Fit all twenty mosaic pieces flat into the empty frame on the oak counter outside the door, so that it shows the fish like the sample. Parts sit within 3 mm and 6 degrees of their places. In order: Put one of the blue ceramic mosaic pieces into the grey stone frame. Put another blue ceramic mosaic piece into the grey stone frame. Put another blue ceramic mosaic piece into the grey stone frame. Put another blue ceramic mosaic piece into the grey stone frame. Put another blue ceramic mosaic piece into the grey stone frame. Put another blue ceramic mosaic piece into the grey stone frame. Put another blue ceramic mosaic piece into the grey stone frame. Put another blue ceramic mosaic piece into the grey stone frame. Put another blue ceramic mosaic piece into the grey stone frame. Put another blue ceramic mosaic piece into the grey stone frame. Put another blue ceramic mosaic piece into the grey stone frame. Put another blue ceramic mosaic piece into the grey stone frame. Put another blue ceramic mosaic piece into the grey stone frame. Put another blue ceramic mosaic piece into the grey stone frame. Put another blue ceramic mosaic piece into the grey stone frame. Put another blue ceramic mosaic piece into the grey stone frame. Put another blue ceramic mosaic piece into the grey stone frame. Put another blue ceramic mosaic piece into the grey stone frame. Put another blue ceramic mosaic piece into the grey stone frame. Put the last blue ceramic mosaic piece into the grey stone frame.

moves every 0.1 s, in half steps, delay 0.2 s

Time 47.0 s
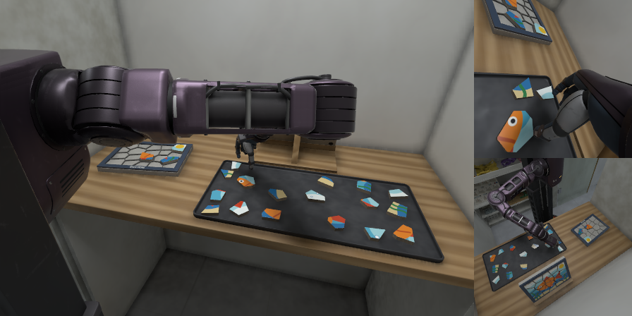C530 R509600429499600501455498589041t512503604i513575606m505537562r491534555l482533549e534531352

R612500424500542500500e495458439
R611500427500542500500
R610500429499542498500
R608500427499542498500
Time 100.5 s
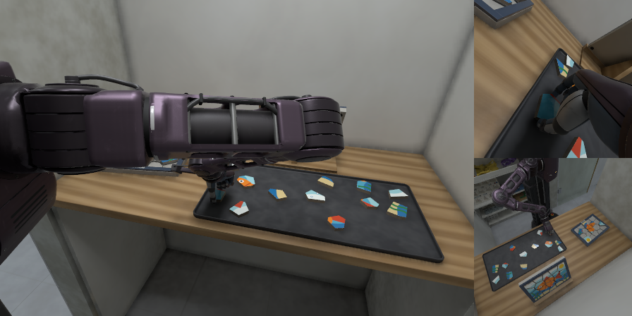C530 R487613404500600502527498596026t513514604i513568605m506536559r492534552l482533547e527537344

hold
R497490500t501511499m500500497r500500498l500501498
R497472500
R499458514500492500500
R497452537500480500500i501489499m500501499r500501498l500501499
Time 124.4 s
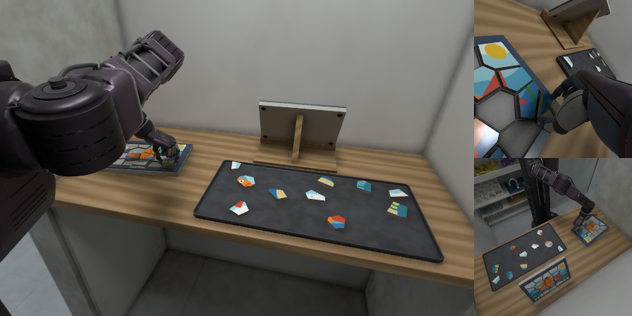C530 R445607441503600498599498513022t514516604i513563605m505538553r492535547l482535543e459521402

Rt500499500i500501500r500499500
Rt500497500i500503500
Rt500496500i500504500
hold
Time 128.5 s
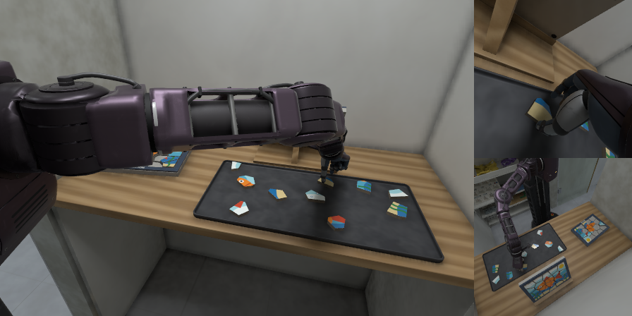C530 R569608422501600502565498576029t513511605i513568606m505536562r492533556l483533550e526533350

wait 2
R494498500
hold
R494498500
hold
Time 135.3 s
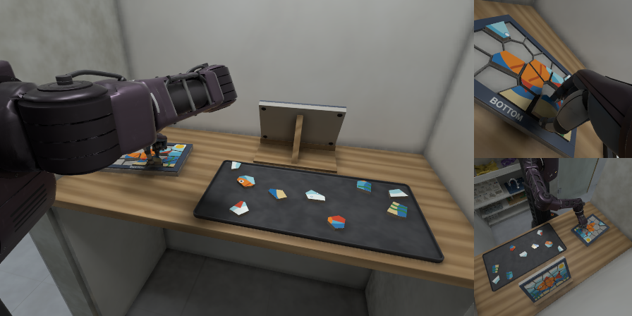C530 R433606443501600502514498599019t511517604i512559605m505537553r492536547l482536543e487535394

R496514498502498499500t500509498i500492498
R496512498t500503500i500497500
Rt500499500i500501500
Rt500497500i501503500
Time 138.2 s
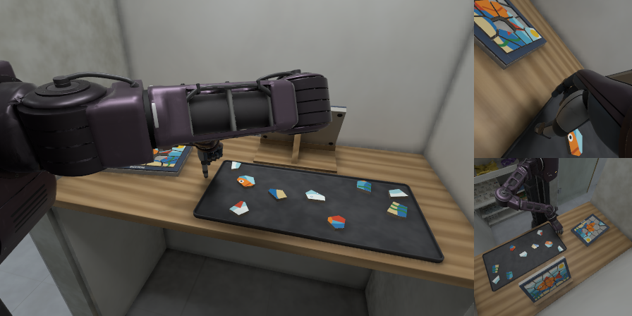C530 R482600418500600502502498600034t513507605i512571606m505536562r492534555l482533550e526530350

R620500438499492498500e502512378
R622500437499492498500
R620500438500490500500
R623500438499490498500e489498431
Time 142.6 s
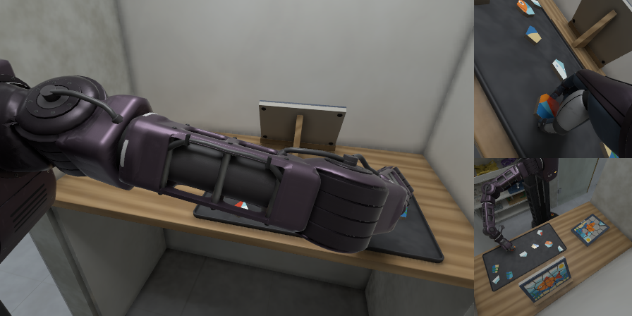C530 R563612377500600503483497599023t513514604i513564605m505536558r492534552l483533547e527543310

Rm500500498r500500498l500500498
R497488500t501511498m500500498
R497472500
R484458509
R461454522500502500500m500501499r500501499l500501499
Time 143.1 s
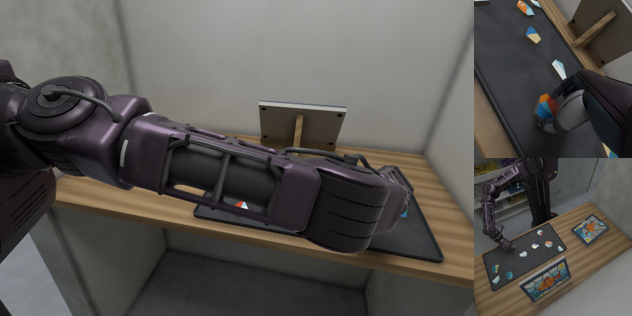C530 R563611377500600503483497599023t513514605i513563605m505537554r492534549l482533544e527543310

R430458541500504500500
R401464557500506500500
R383474569500508500500
R377486574500508500500r499501499l500501499
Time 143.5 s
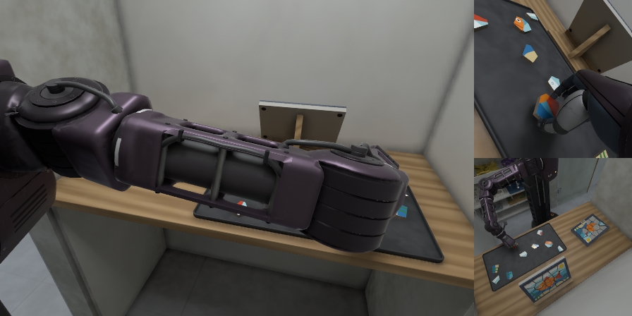C530 R554603382500600502485498599024t513514604i513563605m505537553r492534548l482534543e527538306

R374496574500508503500e512478545
R374500574500508503500e511492556
R374498574501510502500e508502566
R376498573501510502500
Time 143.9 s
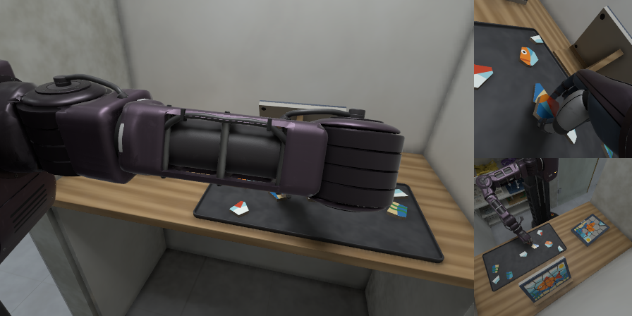C530 R530601397500600502490498599024t513514604i513563605m505538553r491535547l482535542e529531311

R377498572501510502500
R379500573500508500500
R379498573502508499500
R376498573502508499500
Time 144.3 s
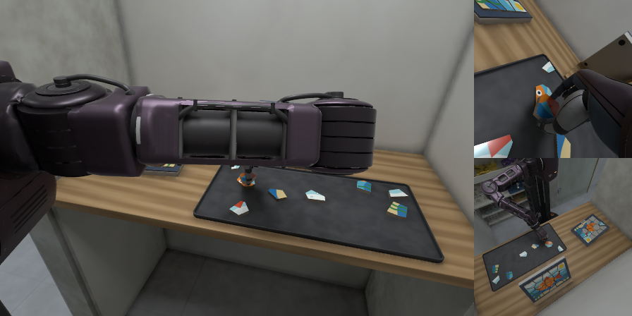C530 R505601411500600502496498600024t513514604i513563605m505538553r491535547l482535542e530531327

R376498573501510502500
R377500572501510502500e447506630
R377498572501508502500e433502629
R377498572500508500500
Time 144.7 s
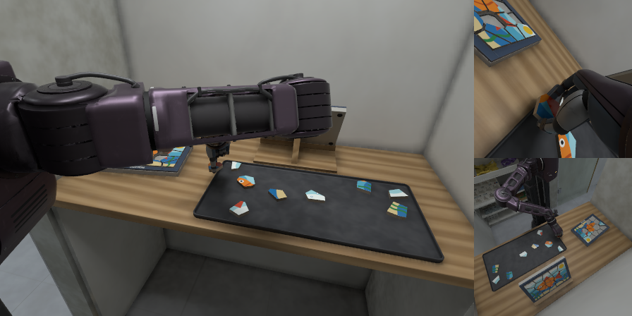C530 R481600426500600502502498600024t513514604i513563605m505538553r491535547l481535542e525531353

R376498570500508500500
R376500570500508500500
R381502566502508499500e396514590
R390506561502506499500e400510574
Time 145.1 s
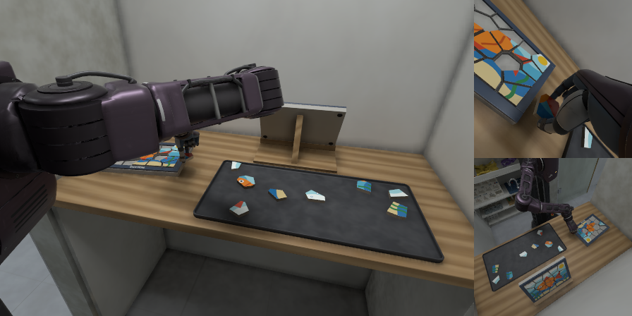C530 R456601440500600502507498600024t513514604i513563605m505538553r491535547l482535542e510532378

R413514549503506500500e416512552
R443524532e440520532
R473522515
hold
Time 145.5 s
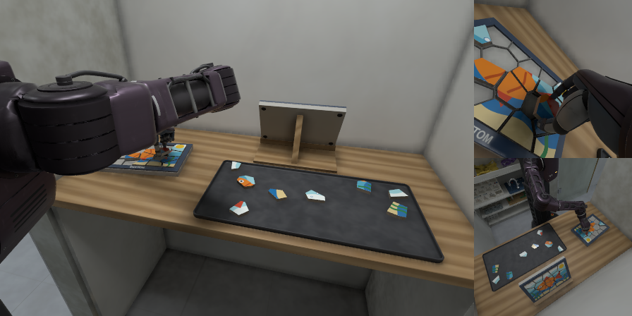C530 R436603452500600502512498599024t513514604i513563605m505538553r491535547l482535542e490535393

R499502498500500500500
hold
hold
hold
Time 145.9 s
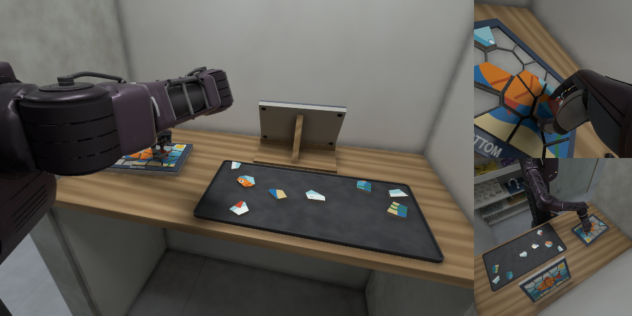C530 R434605453500600502512498599024t513514604i513563605m505538553r491535547l482535542e486537395

hold
hold
R500498497
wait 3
R499504498503500497500
R497508497505498496500t501508499i500492499r500501500
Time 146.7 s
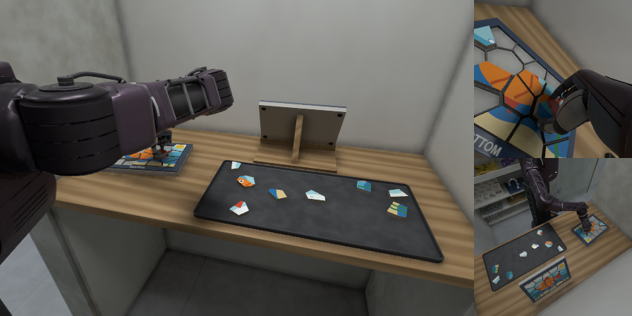C530 R435605453500600502512498599024t513514604i513563605m505538553r491535547l482535542e486537395

Rt500503500i500497500
Rt500499500i500501500r500499500
R499500498t500497500i501503500r500499500
Rt500496500i501504500
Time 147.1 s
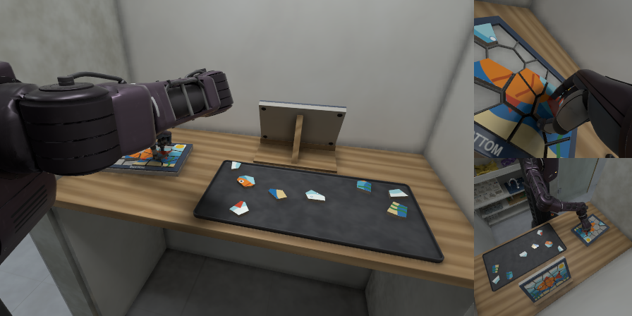C530 R435607453502600504511496599025t513513605i512564605m505538553r491536547l482535542e485538395

Ri500503500
Rm500500501r500500501l500500501
hold
hold
hold
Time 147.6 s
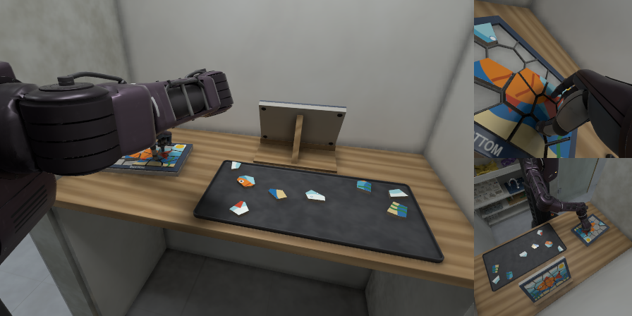C530 R435607453502600504511496599031t513510605i513568605m505537554r491535548l481535543e485538395

R524480498499502498500t500493500i500507500m500499504r500499503l501499503
R556466495499506498500m500500505l500499503
R594464491500510500500t500495500m500500505l501498504
R618476482500514500500m500500504r500501504l500500502e581478450
R630488472500516500500m500499503l500500501e585480439
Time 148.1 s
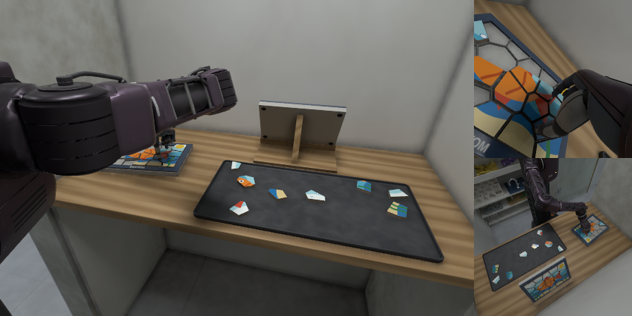C530 R440603453502600504513496599038t513505605i513574606m505537557r491534550l482534545e490536393

R630494462500518500500l500500501e581488429
R624498448498518501500m500500501r500500502l500500501e581494419
R617500434498518501500l500500501e576492413
R607502416498518501500l501500501
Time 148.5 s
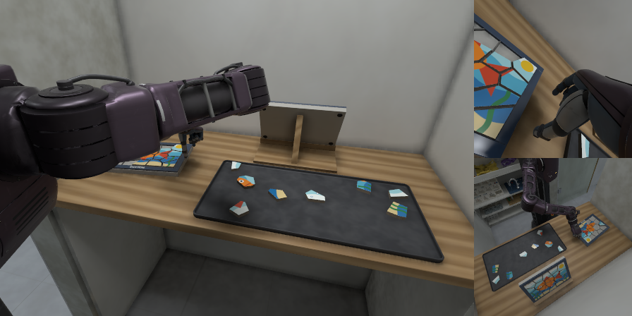C530 R465600448502600504523496597040t513503605i513575605m505536561r492535554l481534548e506533381

R596496406500518500500r500499501
R582498392500518500500
R570500384500518500500l500500501
R553506377498518501500
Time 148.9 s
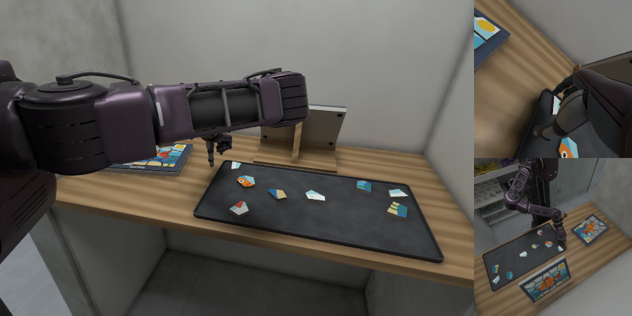C530 R485600435501600503534497594041t513503605i513575605m505536562r492534555l482533549e521532362

R542512373497518500500l500499501
R529520376497516500500
R519528392498512501500
R510532421498508501500
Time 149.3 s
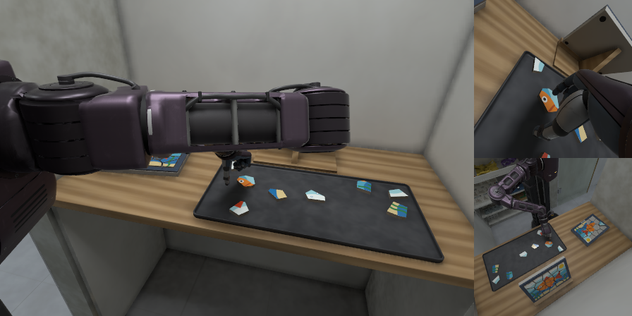C530 R499601408501600503547497588041t513503605i513575605m505537562r492534556l482533550e529532339

R503530453
R499520480499502498500
hold
hold
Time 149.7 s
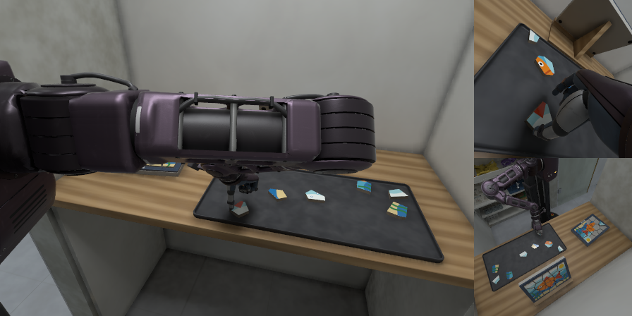C530 R502606392501600502552497585041t513503605i513575605m505537562r492534556l482532550e530531327

hold
hold
R498500501
R497502503
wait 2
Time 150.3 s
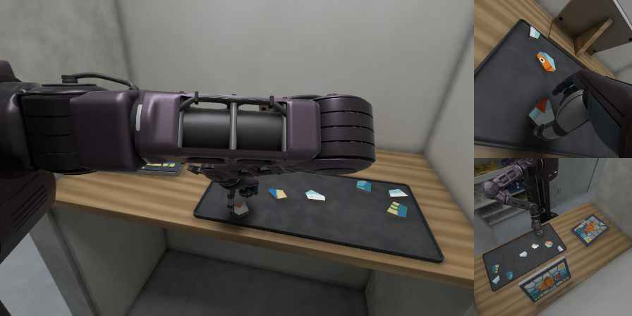C530 R502608391502600502553497585041t513503605i513575605m505537562r492534556l482532550e530531327

hold
R498506501
R499514498500502500500
R499520498
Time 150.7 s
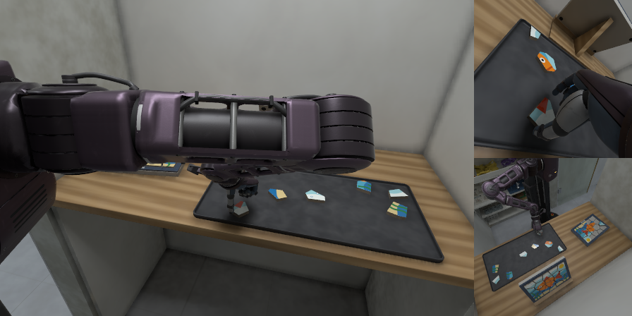C530 R502609391502600502553497585041t513503605i513575605m505537562r492534556l482532550e530531328

R498518501
R498512501
hold
hold
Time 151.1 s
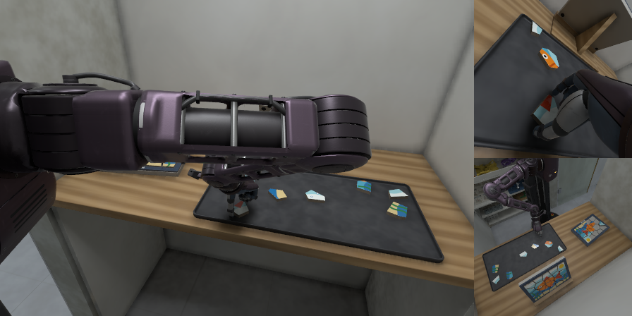C530 R502612391502600502553497585041t513503605i513575605m505537562r492534556l482532550e530532330

Rt500504500i500496500
hold
Ri500496500
Rt500503500i500496500
Rt500503500i500496500
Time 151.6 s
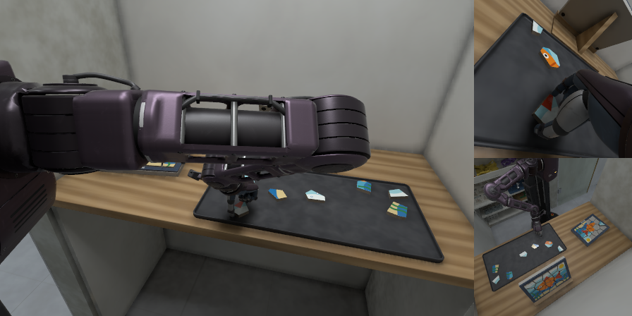C530 R502612391501600502553497585035t513506605i513571605m505537562r492534556l482532550e530532330

Rt500503500i500495500
Rt500503500i500495500
Rt500501500i500498500
Rt500506499i501494499m500500499r500500498l500501499
Rt500511499i501490499m500500497l501500498
Rr500500497l501500498
Rt501512499i501489499m500500497l501500498
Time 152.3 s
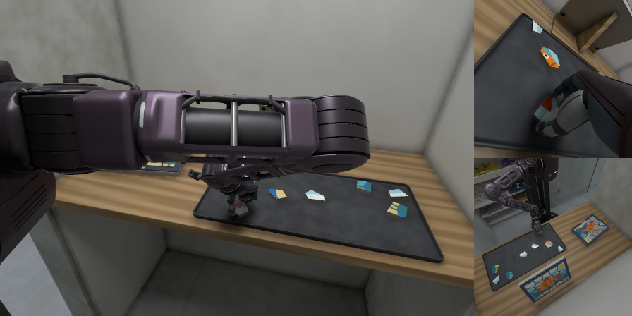C530 R502612391501600502553497585031t513509604i513567605m505537561r492534555l482533550e530532330

Rm500500497r500500498l501500498
Rr500500498l500500498
Rm500500497r500500498l500500498
hold
R497490500m500500498r500500498l500500498
R497472500
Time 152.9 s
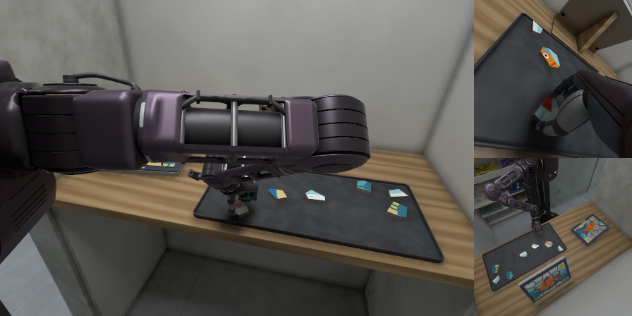C530 R502612391501600502553497585030t513509604i513567605m505537556r492533551l482533546e530532330

R503458513500494500500m500501498r500501498l500501498
R515454537500484500500e499494474
R518456565498466501500e500496487
R515456592498448501500e499500511
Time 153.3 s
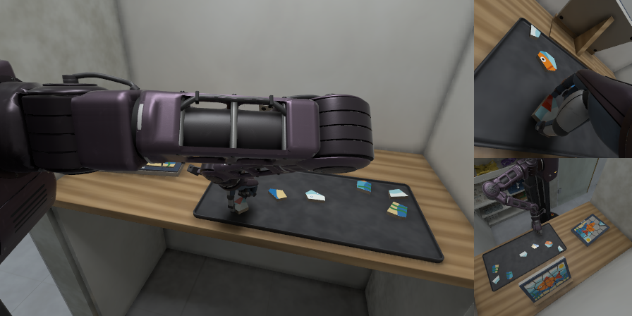C530 R502609391501600502553498585030t513509604i513567605m505537554r492533549l482533544e530531328

R491464599500436500500r500501499l500501499
R462478589502432499500
R433492564502434499500
R411498540503440500500
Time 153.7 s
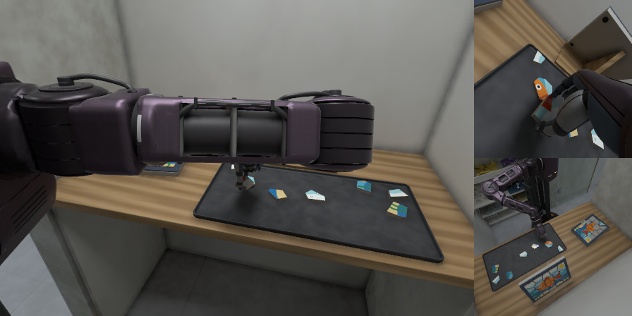C530 R505600408500600501523499597030t513509604i513567605m505538553r492534548l482534543e530531329

R415500519503454500500r499501499
R435500507500470500500
R466500500500484500500
hold
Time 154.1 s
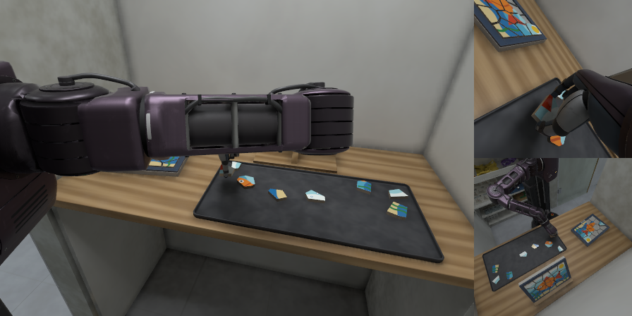C530 R492599417500600502486498599030t513509604i513567605m505538553r492535548l482535543e529532341

hold
hold
B501500500
B509497500
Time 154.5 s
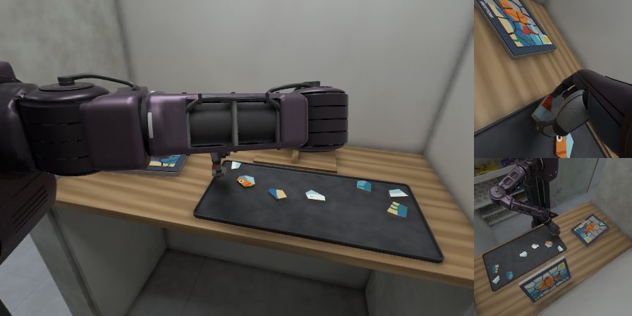C530 R486599417499600502476498597030t513509604i513567605m505538553r491536547l482535542e528532343

B523493500
R500502506 B538489500
B548487500
B552486501
